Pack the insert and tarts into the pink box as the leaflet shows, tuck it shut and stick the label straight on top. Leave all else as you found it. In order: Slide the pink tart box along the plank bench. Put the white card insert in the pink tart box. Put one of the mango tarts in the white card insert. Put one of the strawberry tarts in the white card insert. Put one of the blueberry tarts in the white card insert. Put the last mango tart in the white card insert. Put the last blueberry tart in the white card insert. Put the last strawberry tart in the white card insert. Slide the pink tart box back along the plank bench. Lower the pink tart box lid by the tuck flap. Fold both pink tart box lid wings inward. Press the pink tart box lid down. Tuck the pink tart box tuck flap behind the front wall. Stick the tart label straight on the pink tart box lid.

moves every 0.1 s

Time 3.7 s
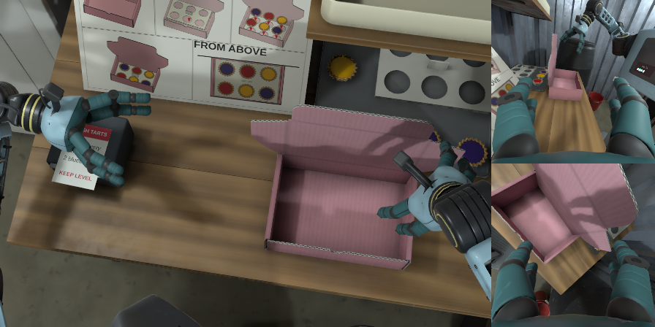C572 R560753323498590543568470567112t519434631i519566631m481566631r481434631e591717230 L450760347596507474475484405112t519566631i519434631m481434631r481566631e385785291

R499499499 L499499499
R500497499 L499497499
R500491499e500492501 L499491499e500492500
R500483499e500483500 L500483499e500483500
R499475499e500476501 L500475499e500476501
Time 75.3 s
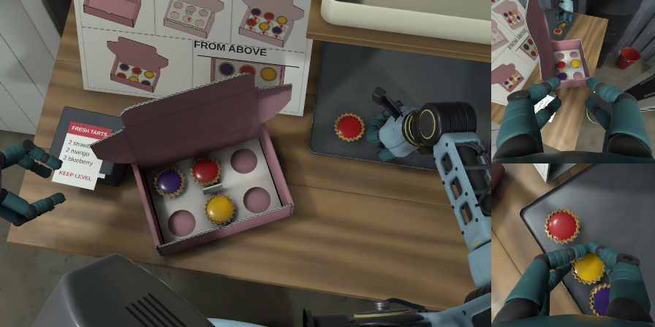C572 R554805364469591527566500575000t519512619i519527631m481558631r481491632e581737275 L423751325576564512515500401036t519526631i519474631m481474631r481526631e347703251

hold
R500490499
R498479498
R491469492500499500500
R482465485500497500500
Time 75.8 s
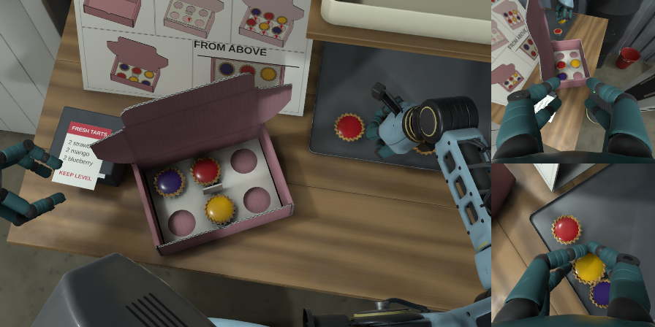C572 R553798363469591527566500575000t519512619i519527631m481558631r481492631e583735274 L423751325576564512515500401036t519526631i519474631m481474631r481526631e347703251

R469469476500495500500
R459476468500493500500
R451482465499493500500
R448485466499493500500
R446487469499493501500
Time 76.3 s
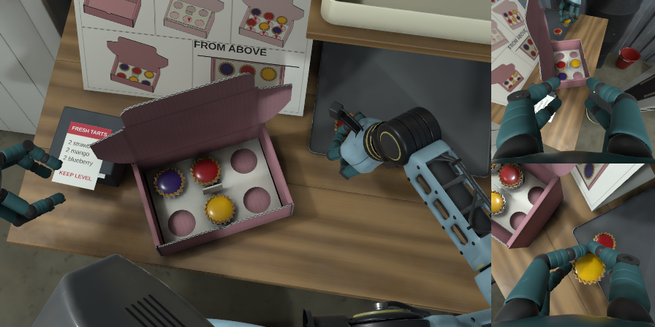C572 R533788350468591524558499581000t519512619i519527631m481558631r481492631e587732269 L423751325576564512515500401036t519526631i519474631m481474631r481526631e347703251

R444487473500494501500
R442487476500494501500
R441487479500494501500
R440490486500494501500
R440492496500494500500
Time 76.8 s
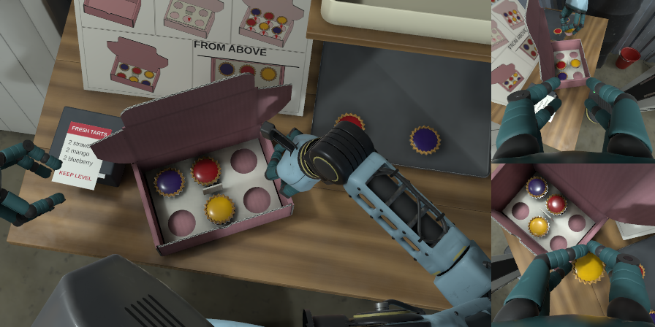C572 R507783342465591521551500586000t519512619i519527631m481558631r481492631e579740273 L423751325576564512515500401036t519526631i519474631m481474631r481526631e347703252

R441495508500494500500
R445498517500494500500
R457505517
R471510512500497501500
R486509506
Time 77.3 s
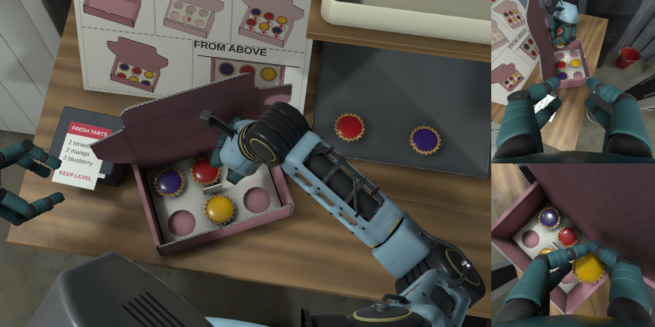C572 R486785348464592518545500590000t519512619i519527631m481558631r481492631e562747286 L423751326576564512515500401036t519526631i519474631m481474631r481526631e347703251

R495505502
hold
hold
hold
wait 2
R502500499
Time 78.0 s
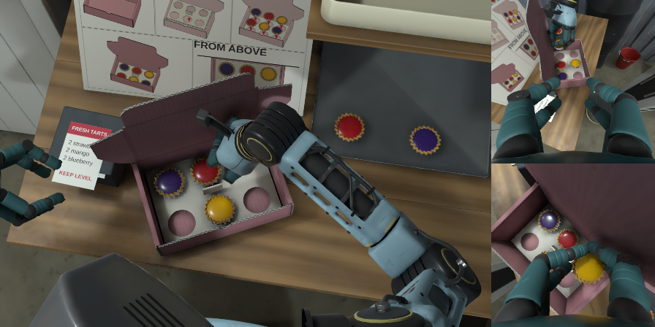C572 R486786349463591518544500590000t519512619i519527631m481558631r481492631e560748286 L423751325576564512515500401036t519526631i519474631m481474631r481526631e347703251

hold
R502500499
hold
hold
hold
R502509500
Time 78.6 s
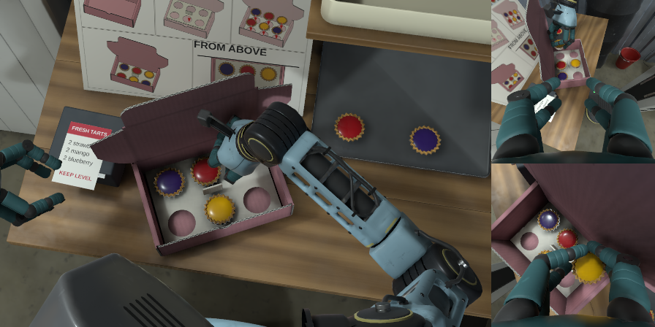C572 R486786349463591518544500590000t519512619i519527631m481558631r481492631e561748286 L423751325576564512515500401036t519526631i519474631m481474631r481526631e347703251

R503519502
R504529504
R504532504
R503530503
R502526501
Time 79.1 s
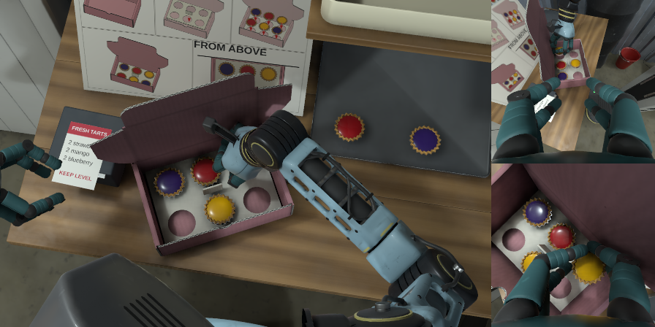C572 R487799351463591518544500590000t519512619i519527631m481558631r481492631e559749284 L423751325576564512515500401036t519526631i519474631m481474631r481526631e347703251

R502522500
R502519500
R501512500
hold
hold
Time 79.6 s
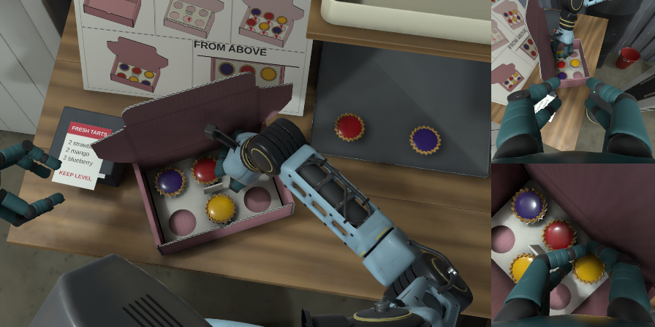C572 R487805351463591518544500590000t519512619i519527631m481559631r481492631e558750283 L423751325576564512515500401036t519526631i519474631m481474631r481526631e347703251

hold
Rm500502500r500496500
Rm500501501
Rm500500501r500496499
Rr500496499
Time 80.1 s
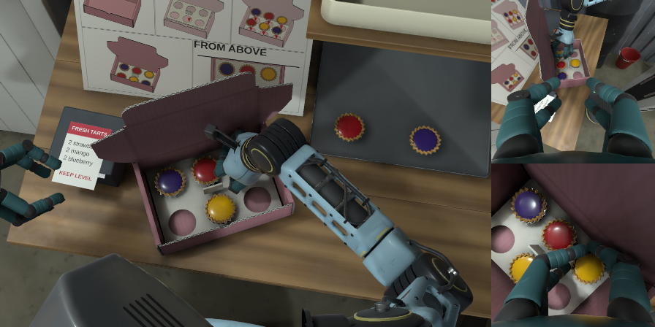C572 R487805351463591518544500590000t519512619i519527631m481560631r481488631e558750283 L423751325576564512515500401036t519526631i519474631m481474631r481526631e347703251

R501500499m500501500r500496500
Ri500499500r500498501
hold
Ri500499500
Ri500501500r500500501
Ri500501500
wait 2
R501491500r500499500e504497504
R501480499
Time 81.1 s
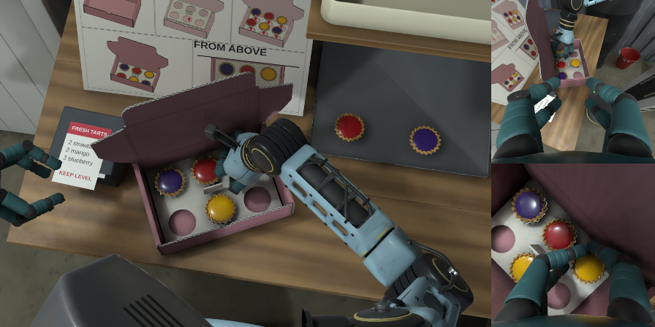C572 R487804351463591518544500590000t519512619i519527631m481561631r481486632e558750283 L423751325576564512515500401036t519526631i519474631m481474631r481526631e347703251

R501465496m500501500
R502455492
R510451487499504500500
R522455483499509500500
R536470481498514499500
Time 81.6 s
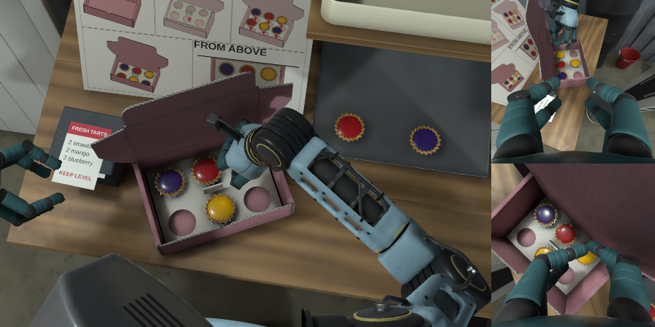C572 R490786347464591520549500587000t519512619i519527631m481562631r481485632e565747283 L423751325576564512515500401036t519526631i519474631m481474631r481526631e347703251

R548486482498518499500
R556499489498521498500
R561505498498521498500
R562508509498520498500
R562509516498519499500
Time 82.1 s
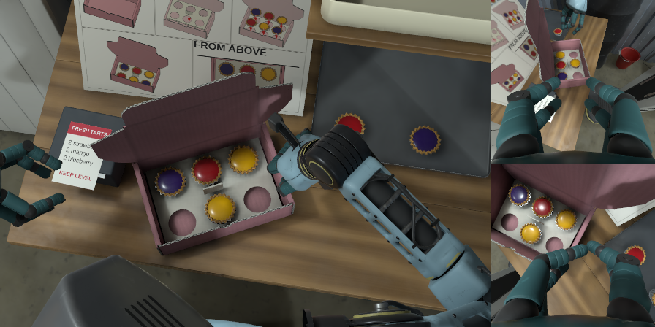C572 R515784344473592527572501569000t519512619i519527631m481562631r481485632e579741271 L423751325576564512515500401036t519526631i519474631m481474631r481526631e347703251

R561510520498518499500e518483491
R561510521498518498500
R560511522498519498500
R558511524498520498500
R557512527499521498500
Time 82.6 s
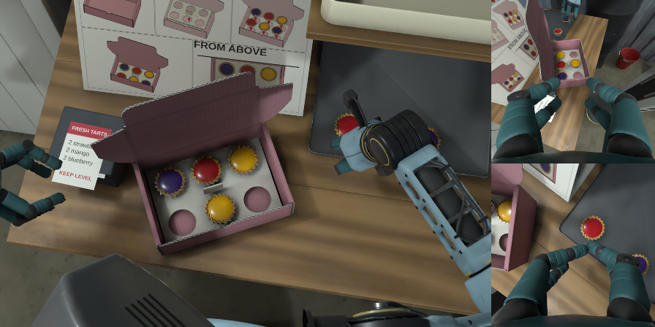C572 R542789354482594530589502546000t519512619i519527631m481562631r481485632e585735268 L423751325576564512515500401036t519526631i519474631m481474631r481526631e347703251

R556512529499521498500
R554512529499521497500
R550511528499520497500
R541509523499517498500
R530506517499513499500
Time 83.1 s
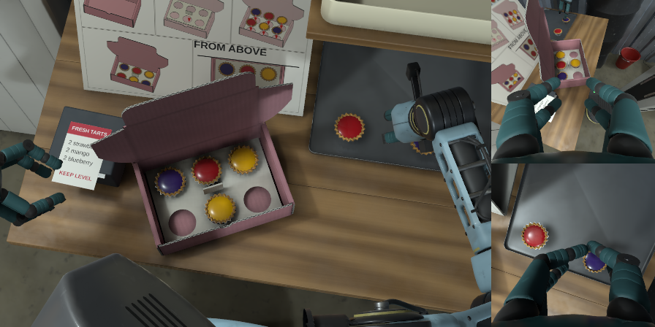C572 R565794366494595531599501517000t519512619i519527631m481562631r481485632e582736274 L423751325576564512515500401036t519526631i519474631m481474631r481526631e347703251

R517503509500508499500
R508501504
R502500500
hold
hold
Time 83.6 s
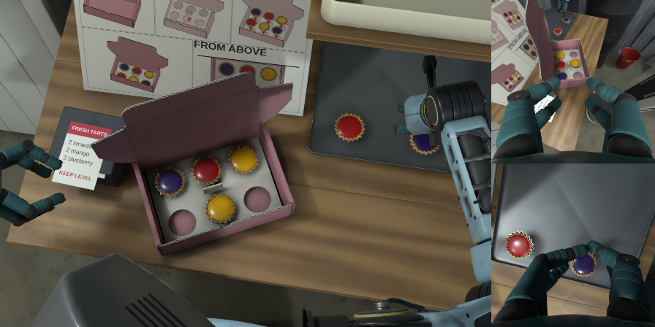C572 R570795369497595531600500510000t519512619i519527631m481562631r481485632e581737276 L423751325576564512515500401036t519526631i519474631m481474631r481526631e347703251

hold
hold
R499499499
hold
R499499499
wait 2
R500505496
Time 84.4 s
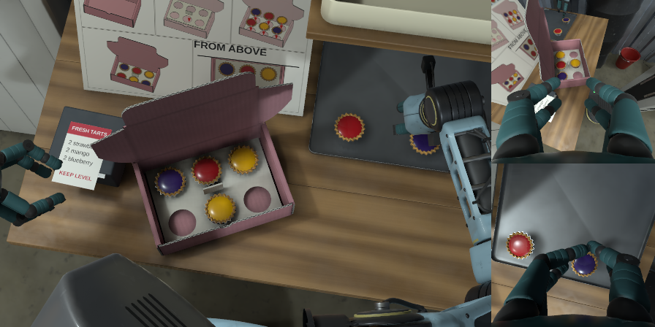C572 R570795369497595531600500510000t519512619i519527631m481562631r481485632e581737276 L423751325576564512515500401036t519526631i519474631m481474631r481526631e347703251

R500512493
R501518492
R501520494
R500519496
R500517498
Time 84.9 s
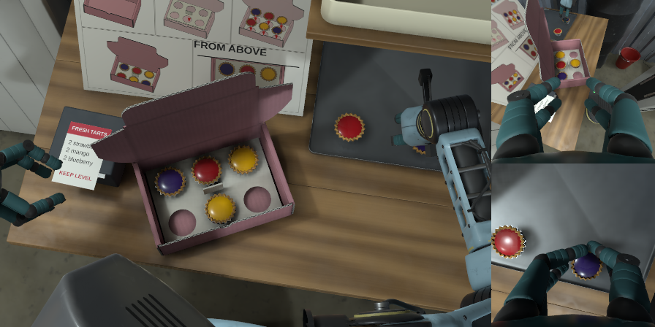C572 R570803366497595531600500510000t519512619i519527631m481562631r481485632e580739274 L423751325576564512515500401036t519526631i519474631m481474631r481526631e347703251

R500510499
hold
hold
hold
Rm500498500r500505500
hold
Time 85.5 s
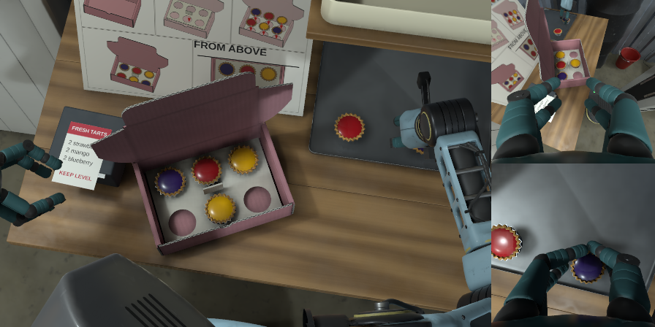C572 R570805366497595531600500510000t519512619i519527631m481561631r481486632e579740274 L423751325576564512515500401036t519526631i519474631m481474631r481526631e347703251

Rm500497500r500505500
Rm500497500r500504499
Rm500497500
R500500499m500496500r500505499
Rr500506498
Rr500507498
Rr500508497
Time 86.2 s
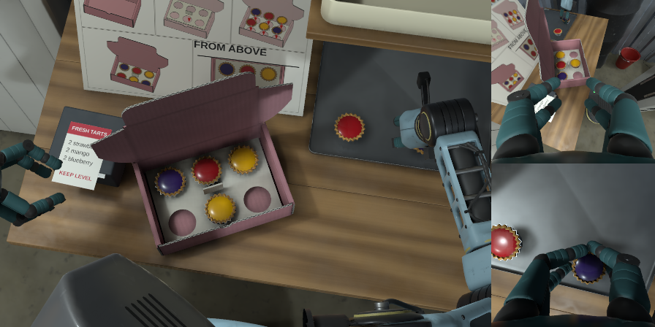C572 R570805366497595531600500510000t519512619i519527631m481559630r481492631e579740274 L423751325576564512515500401036t519526631i519474631m481474631r481526631e347703251

hold
Rr500507497
hold
hold
R500490499
R498481498
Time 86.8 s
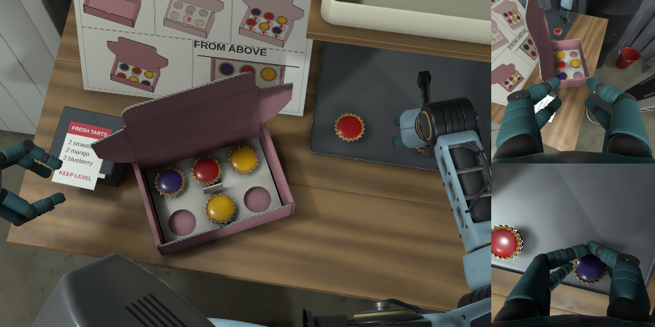C572 R570804366497595531600500510000t519512619i519527631m481560630r481493631e579739274 L423751325576564512515500401036t519526631i519474631m481474631r481526631e347703251

R491471496500501500500e510491498
R482467492500502500500
R467471487500504500500
R455479482500506500500
R447485479500507500500
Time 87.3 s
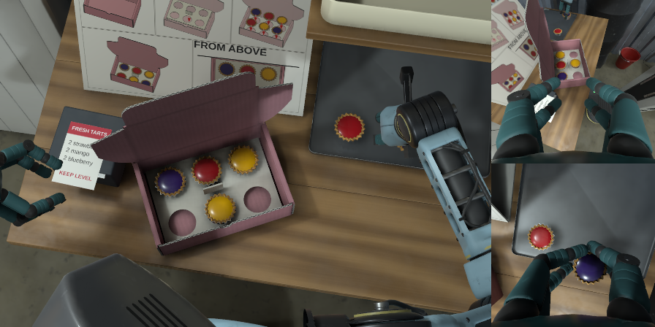C572 R557792362499595532600500504000t519512619i519527631m481561630r481493631e582738272 L423751325576564512515500401036t519526631i519474631m481474631r481526631e347703251

R445487478500507500500
R444488479499506500500
R444488481499506501500
R443489482500505501500
R443489483500505501500e473516512
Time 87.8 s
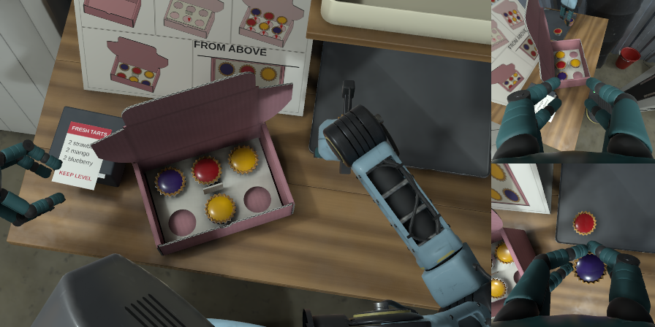C572 R532787354502595532600500494000t519512619i519527631m481561630r481493631e574745272 L423751325576564512515500401036t519526631i519474631m481474631r481526631e347703251

R443490484500505500500e470515514
R443490484500505500500e466515515
R443491484500505500500e463515515
R443492483500506501500e460514514
R444494484500507501500
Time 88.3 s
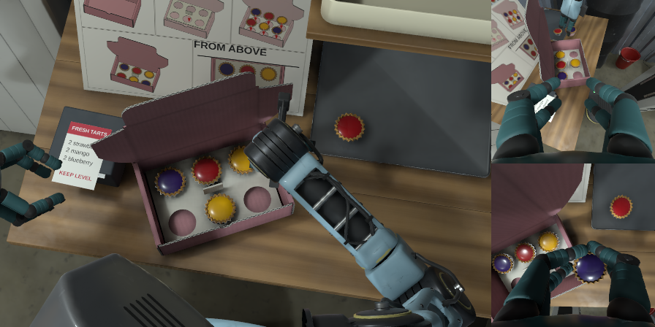C572 R506783347505595531599500486000t519512619i519527631m481561630r481493631e559752279 L423751325576564512515500401036t519526631i519474631m481474631r481526631e347703251

R447497484500507501500
R459504487500505500500
R472510490500504500500
R486510494
R495507497
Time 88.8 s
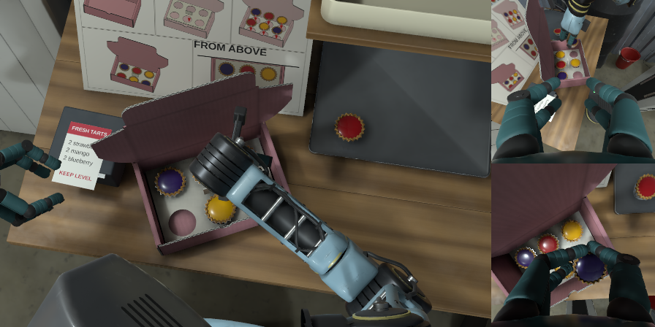C572 R491786343507595531598499479000t519512619i519527631m481561630r481493631e545755281 L423751325576564512515500401036t519526631i519474631m481474631r481526631e347703251

R500502499500500501500
hold
hold
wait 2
R502500499
R503500499
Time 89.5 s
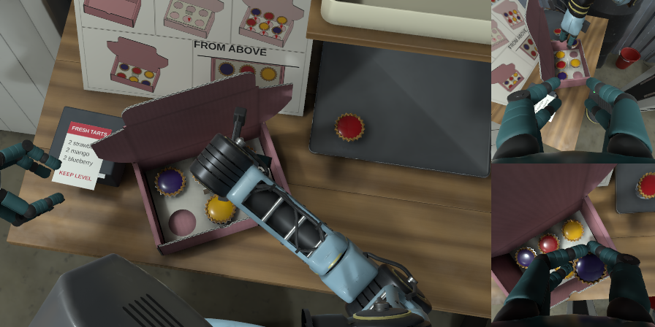C572 R491786343507595531598500479000t519512619i519527631m481561630r481493631e545755280 L423751325576564512515500401036t519526631i519474631m481474631r481526631e347703251

hold
hold
hold
R503509499
R504519498
